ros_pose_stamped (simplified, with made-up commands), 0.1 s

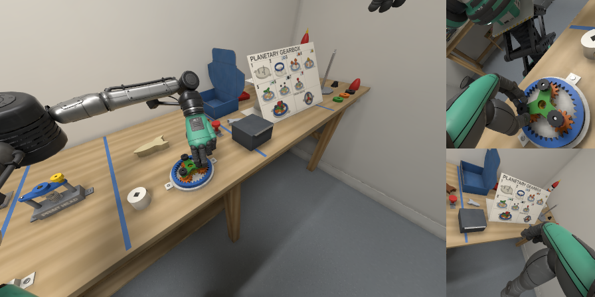R 521 -141 387, 0 1 -100, 99 16 0, 96, tips 15 -12 123, 21 106 124, 4 106 125, -13 107 122, -28 104 102. L 499 197 56, -1 0 -100, 85 53 0, 16, tips 15 -32 124, 24 -63 125, 6 -64 125, -10 -42 56, -22 -42 51. Base. Camera 205 24 384, 72 23 -66, 25 -97 -7
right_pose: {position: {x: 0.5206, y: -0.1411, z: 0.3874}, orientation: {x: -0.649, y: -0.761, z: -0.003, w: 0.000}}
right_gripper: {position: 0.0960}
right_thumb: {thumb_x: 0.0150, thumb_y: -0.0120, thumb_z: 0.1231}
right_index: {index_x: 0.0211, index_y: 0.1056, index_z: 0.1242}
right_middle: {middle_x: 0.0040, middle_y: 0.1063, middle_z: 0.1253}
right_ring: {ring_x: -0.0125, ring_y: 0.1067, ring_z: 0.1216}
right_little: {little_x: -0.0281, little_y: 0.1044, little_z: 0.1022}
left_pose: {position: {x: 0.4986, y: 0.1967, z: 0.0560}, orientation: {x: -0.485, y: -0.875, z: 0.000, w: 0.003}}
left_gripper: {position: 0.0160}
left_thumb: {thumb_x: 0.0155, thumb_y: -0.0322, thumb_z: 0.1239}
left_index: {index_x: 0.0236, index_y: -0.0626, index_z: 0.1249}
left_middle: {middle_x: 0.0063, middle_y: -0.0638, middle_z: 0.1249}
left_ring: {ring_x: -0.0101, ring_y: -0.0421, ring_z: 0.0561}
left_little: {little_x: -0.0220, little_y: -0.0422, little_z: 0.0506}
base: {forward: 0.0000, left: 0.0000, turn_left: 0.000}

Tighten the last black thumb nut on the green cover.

right_pose: {position: {x: 0.5205, y: -0.1414, z: 0.3875}, orientation: {x: -0.649, y: -0.761, z: -0.003, w: 0.000}}
left_pose: {position: {x: 0.4987, y: 0.1978, z: 0.0555}, orientation: {x: -0.464, y: -0.886, z: -0.006, w: 0.003}}
left_gripper: {position: 0.0013}
left_thumb: {thumb_x: 0.0160, thumb_y: -0.0412, thumb_z: 0.1214}
left_index: {index_x: 0.0231, index_y: -0.0586, index_z: 0.1239}
left_middle: {middle_x: 0.0063, middle_y: -0.0593, middle_z: 0.1234}
left_ring: {ring_x: -0.0102, ring_y: -0.0423, ring_z: 0.0560}
left_little: {little_x: -0.0215, little_y: -0.0418, little_z: 0.0509}
base: {forward: -0.0001, left: 0.0000, turn_left: 0.000}
